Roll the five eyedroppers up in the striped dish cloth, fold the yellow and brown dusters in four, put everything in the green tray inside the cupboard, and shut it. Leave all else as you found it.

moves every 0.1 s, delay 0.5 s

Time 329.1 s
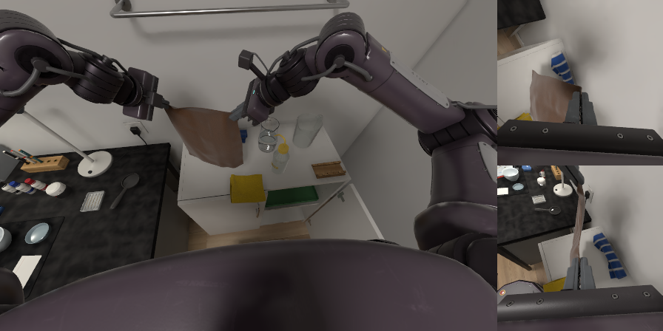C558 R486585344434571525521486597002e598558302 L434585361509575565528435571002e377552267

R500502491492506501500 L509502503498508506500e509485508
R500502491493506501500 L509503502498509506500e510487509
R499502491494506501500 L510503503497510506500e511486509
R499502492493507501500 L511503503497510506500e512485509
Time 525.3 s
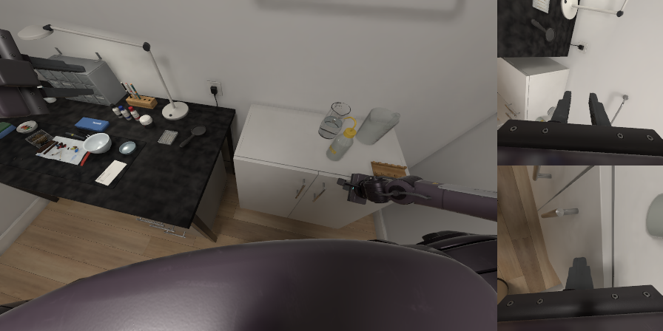C558 R607670328510588546521453586000e627550255 L417547330529553580494418557028e367547217

R509468472502499500530e481463507 L500499498
R509468475502499501529e480466506 L500499498501500500514
R509472480502499501500
R508476484502498501508 L499500499500500500500
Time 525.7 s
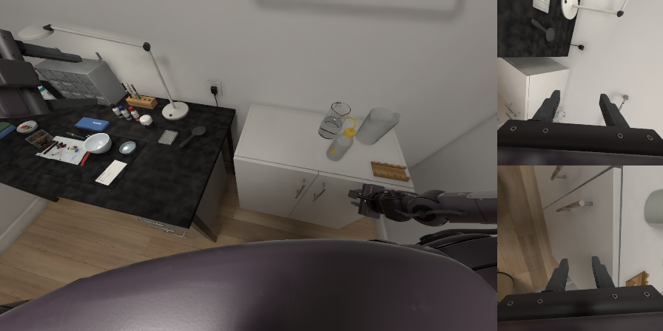C558 R608660313509587548521451585045e623529260 L417547331529553580494418557071e368547218

R506482489
R505487493501500500500
R503493496501500500500
hold
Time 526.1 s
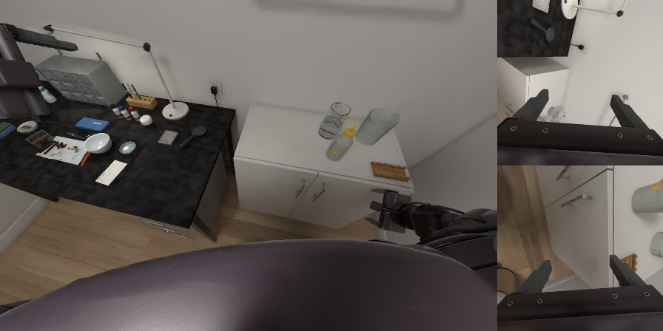C558 R611647300508586551520448583103e615512263 L417548331529553580494418557109e368547217

hold
hold
hold
hold
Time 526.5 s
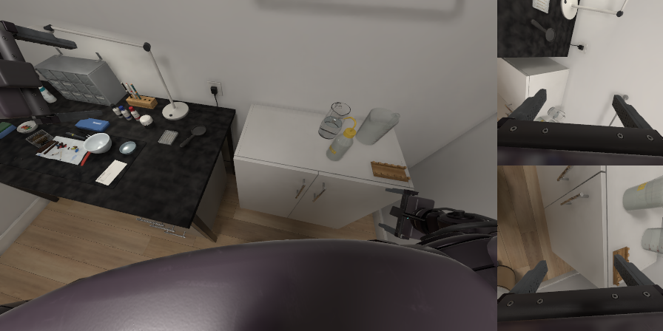C558 R614638296507585553520447582110e610504262 L417548331529553580494418557109e368547217

hold
L499499498
hold
hold
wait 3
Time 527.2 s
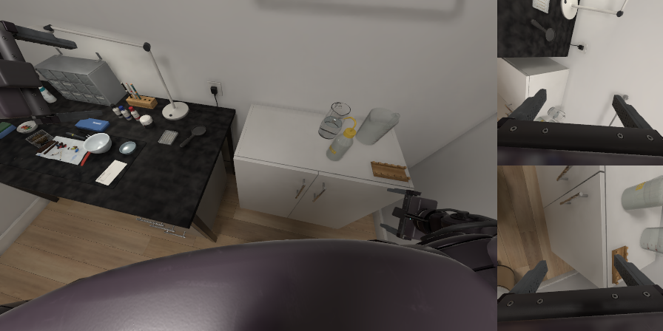C558 R615637295507584553519447582110e610504262 L417548331529553580494418557109e368547217

hold
hold
hold
hold
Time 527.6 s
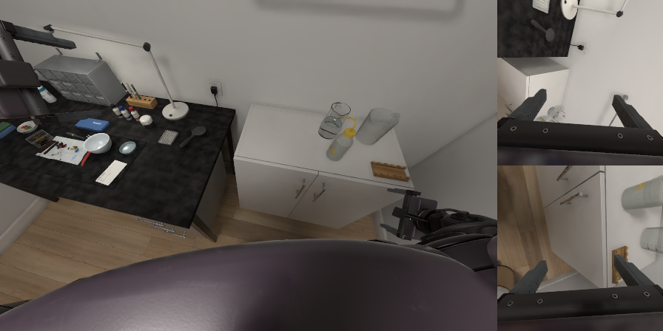C558 R615637295507584553519447582110e610504262 L417548330529553580494418557109e368547217

hold
hold
hold
hold
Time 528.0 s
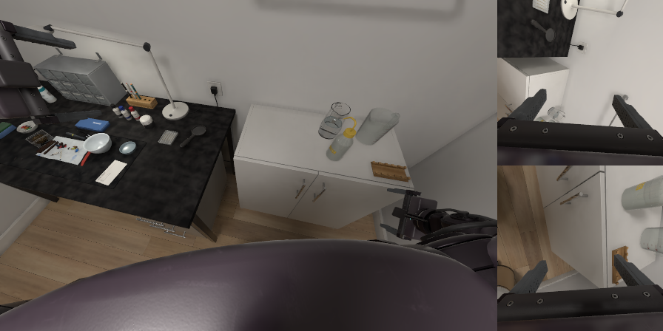C558 R615638295507584553519447582110e610504262 L417548330529553580494418557109e368547217

done
